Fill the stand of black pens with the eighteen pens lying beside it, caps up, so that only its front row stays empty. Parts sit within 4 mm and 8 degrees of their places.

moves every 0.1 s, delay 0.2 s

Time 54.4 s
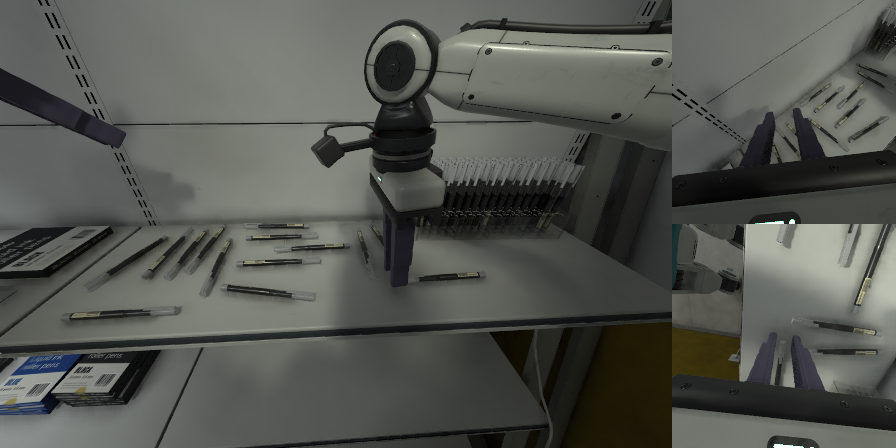C531 R522564319510599501492500600024e578507278 L421516338539567563586500448030e368536271 E513531

hold
hold
R500501500500499500476
hold
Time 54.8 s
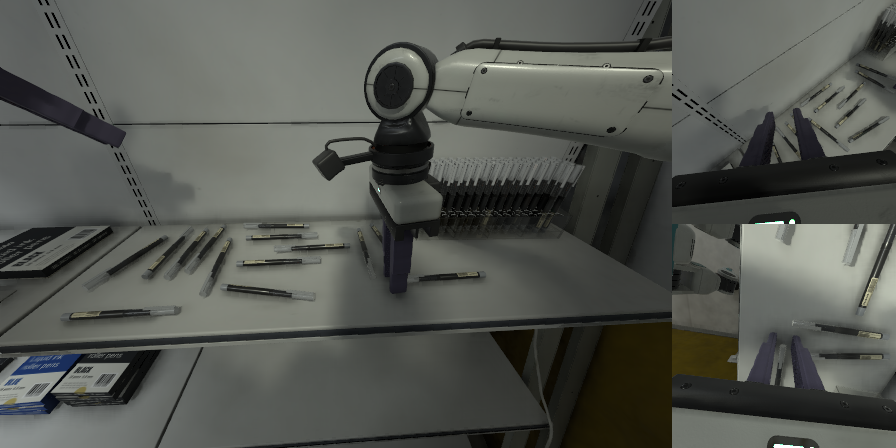C531 R522567319510599501492500600024e579508279 L421516338539567563586500448030e368536271 E513531

R500501500500500500500
hold
hold
hold
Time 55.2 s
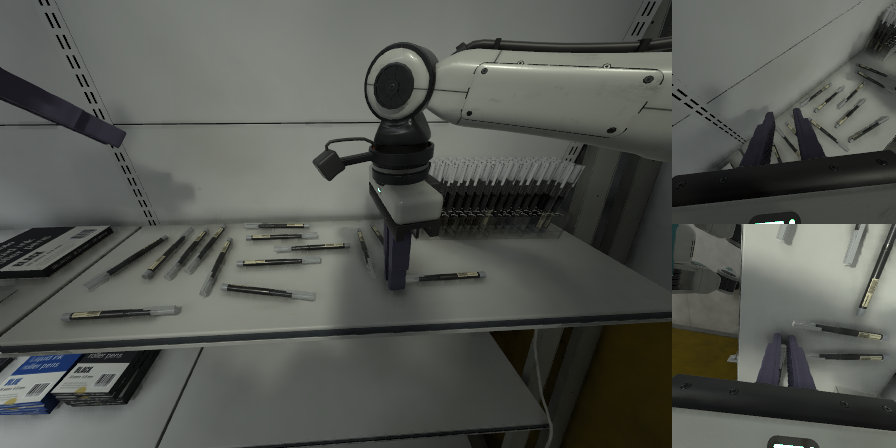C531 R522567319510599501491500600010e579508279 L421516338539567563586500448030e368536271 E513531

R500492500501501501500
R501481501503503503500
R507470504508509510500
R516464507512515516500e542491475
R526461510514519519500e550494468
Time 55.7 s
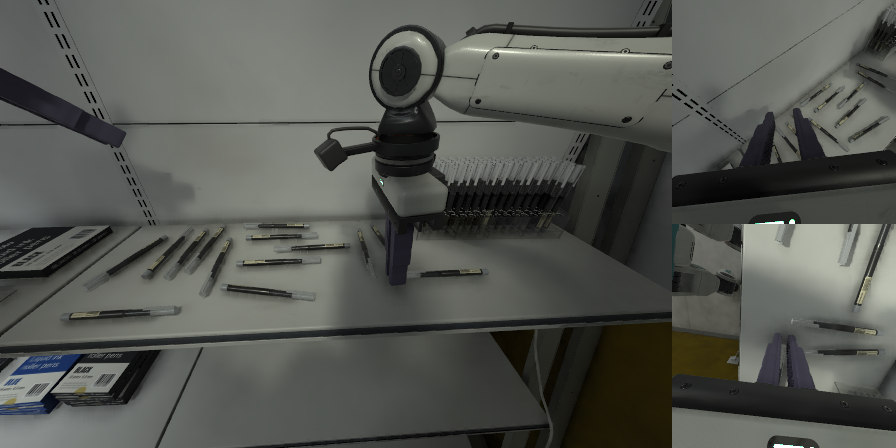C531 R523563319508600503493498600010e580506278 L421516338539567563586500448030e368536271 E513531

R532460512514519519500e550500465
R537462513514519518500
R540465514513520516500
R543467516513521516500
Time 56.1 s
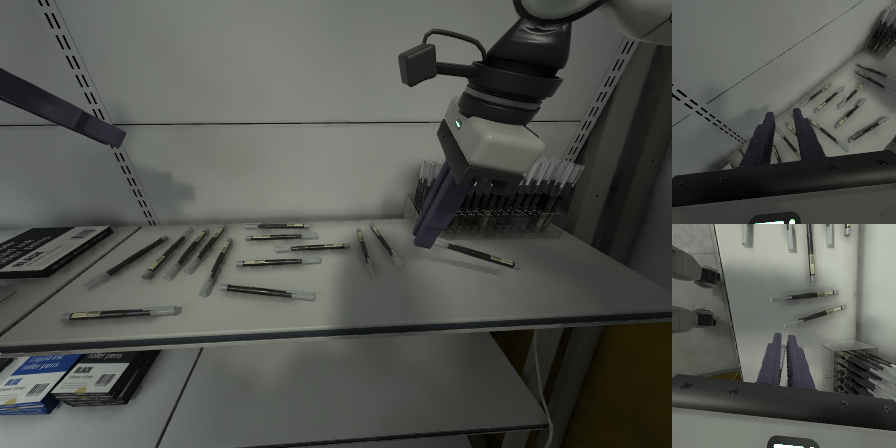C531 R533547324485596524522480595010e600504265 L421516338539567563586500448030e368536271 E513531

R545469517514521516500
R547472517514521515500e529513464
R548474518514522515500
R549477519515523514500
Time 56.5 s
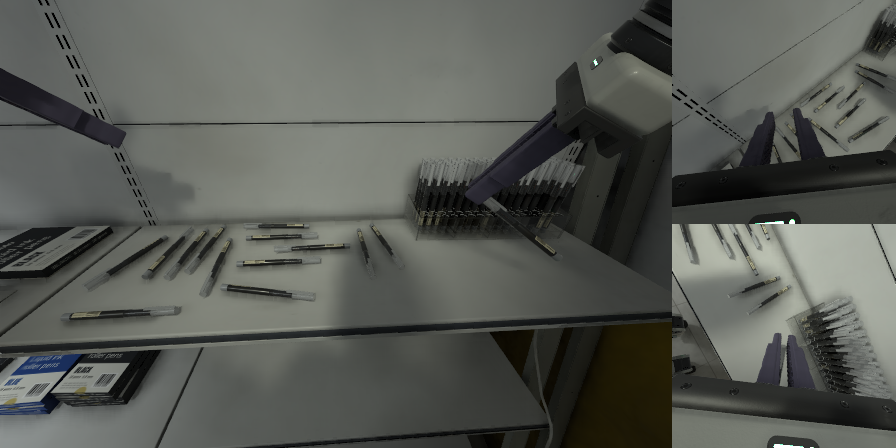C531 R551532330474583550556471577010e617510249 L421516338539567563586499448030e368536271 E513531

R550480520515523514500
R552484520516524513500
R551488521516525512500
R545493520515523511500e508512483
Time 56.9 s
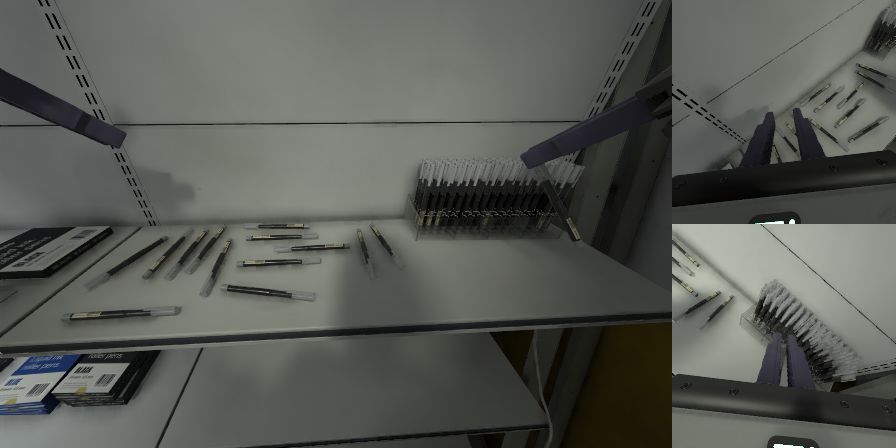C531 R573521339479563574584474547010e626517236 L421516338539567563586500448030e368536271 E513531

R537497518513519509500
R525500514510514505500
R514503510506508503500
R505502505503504501500
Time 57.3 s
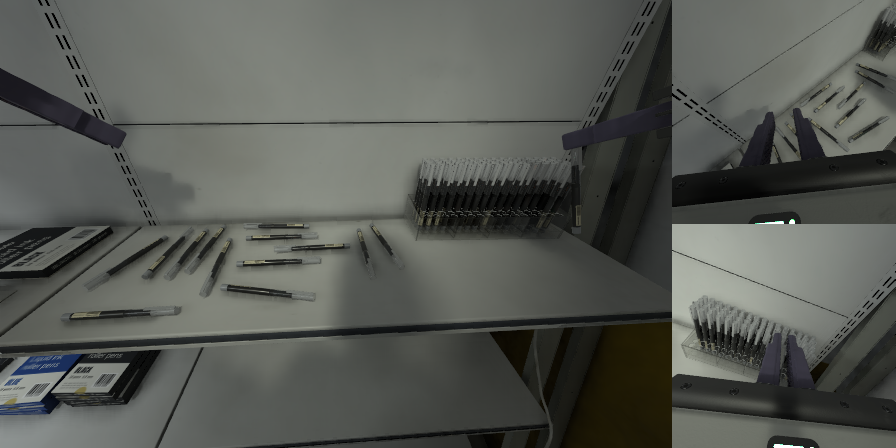C531 R593518347498543590598483510009e630522229 L421516338539567563586500448030e368536271 E513531

hold
R500500500500500500500
hold
hold
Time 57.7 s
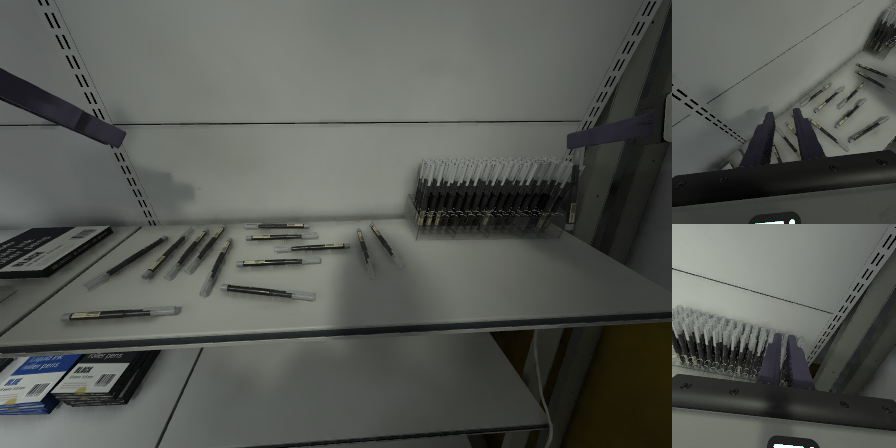C531 R597518350505537593599485501009e630524229 L421516338539567563586500448030e368536271 E513531

R496497500507499497500
R491494499513497495500
R490494498516496494500
R491495498517496493500
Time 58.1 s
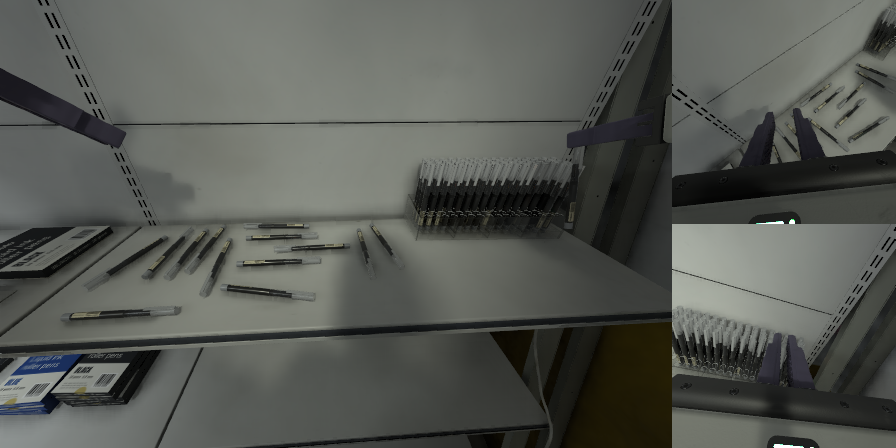C531 R596518350504534594599483501009e631525228 L421516338539567563586500448030e368536271 E513531

R491497498516497493500
R491498500515497494500
R495501508510498496500
R500505515
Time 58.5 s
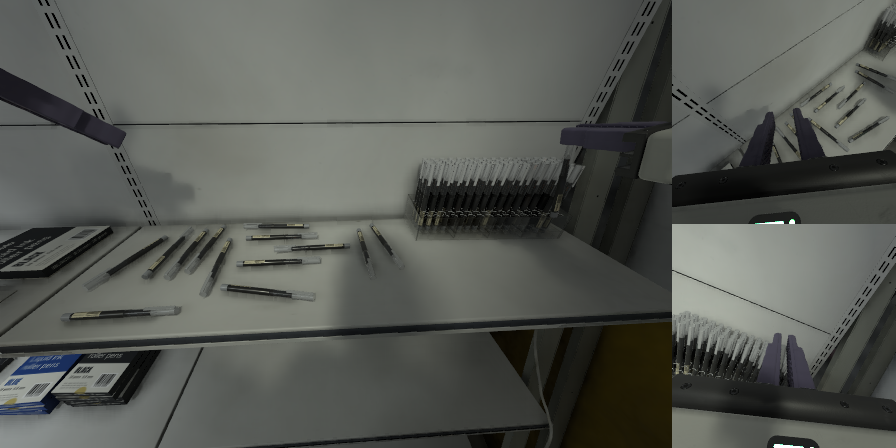C531 R592516349502510600596473501009e633531223 L421516338539567563586500448030e368536271 E513531

R501505512
R501505504
R499503500
R498502499
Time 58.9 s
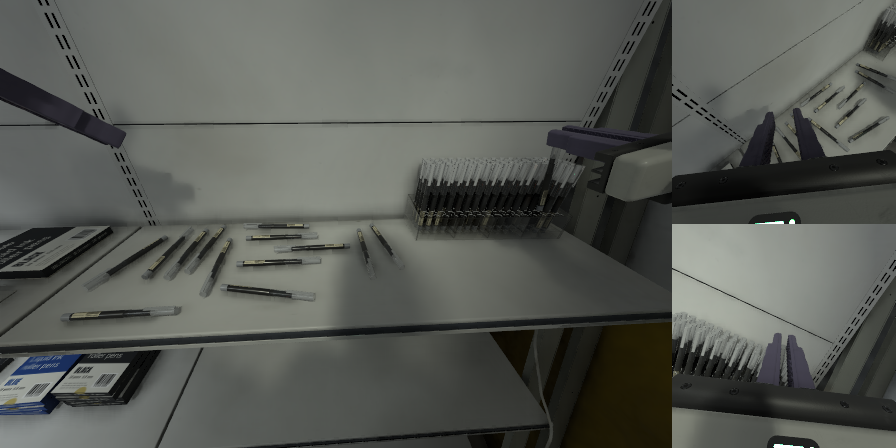C531 R591517353500501600595470500009e633534225 L421516338539567563586500448030e368536271 E513531

R499501500499500503500
R504500502498500507500
R513500504496500511500e500494496
R520501506495499515500
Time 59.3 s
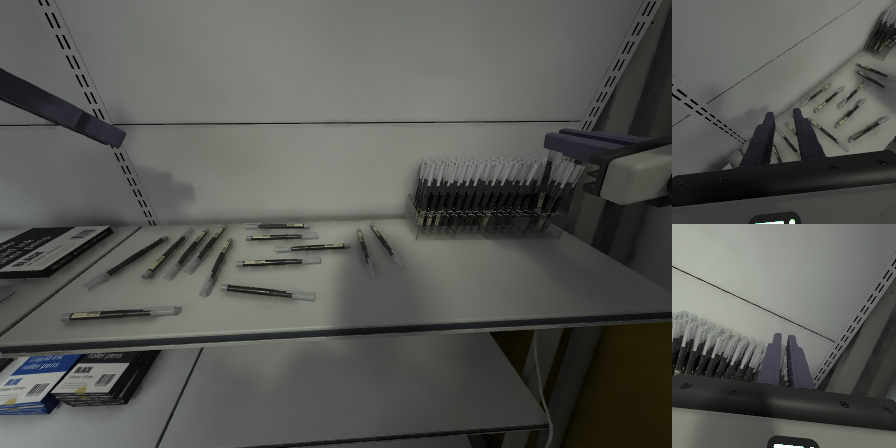C531 R591518353500501600596471500009e633534226 L421516338539567563586500448030e368536271 E513531

R521504505495499516500
R518509504496500514500
R510513502498501508500
R502515500
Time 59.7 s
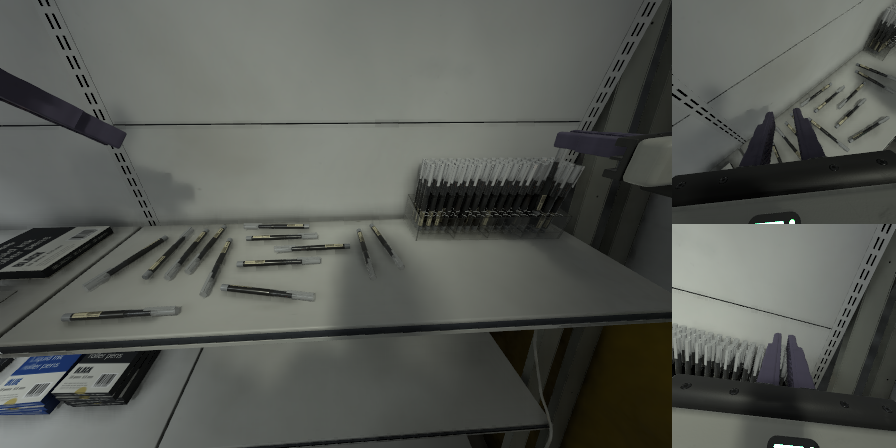C531 R598519356498508600600491502009e633533224 L421516338539567563586500448030e368536271 E513531

R500513499500500500500
R500511500
R500507500
hold
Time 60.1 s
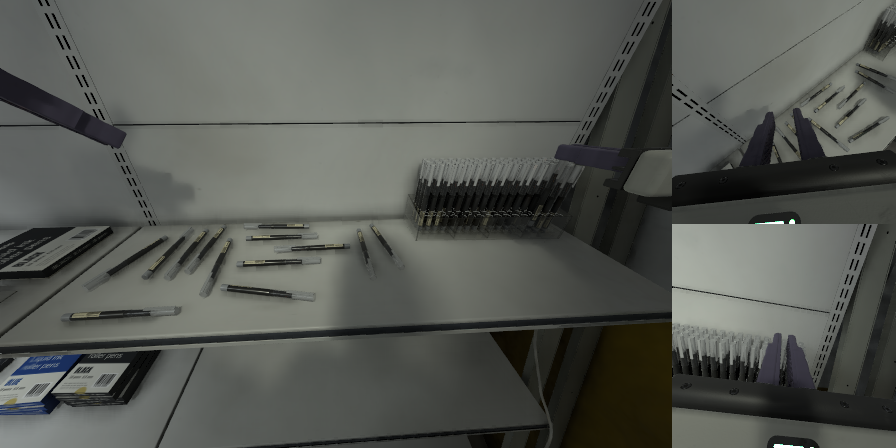C531 R601525356498509600600498502009e633535222 L421516338539567563586500448030e368536271 E513531

hold
hold
R499500500500500500510
R499500500500500500507
hold
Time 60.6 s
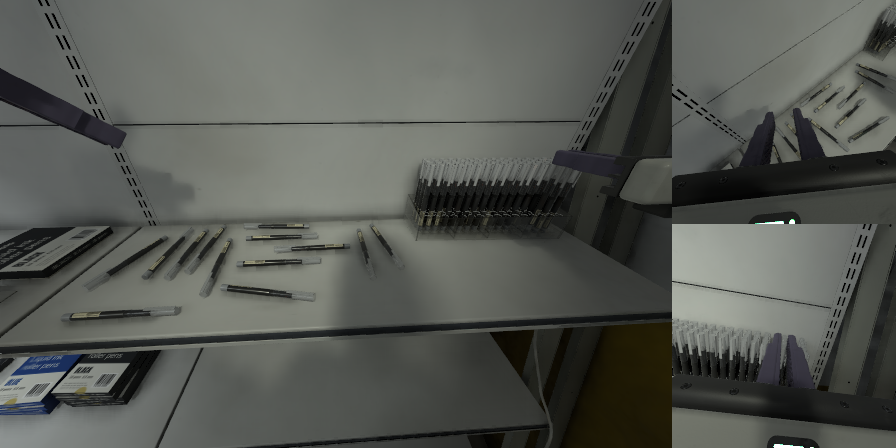C531 R601527356498509600600498502009e634536222 L421516338539567563586500448030e368536271 E513531

hold
hold
hold
hold
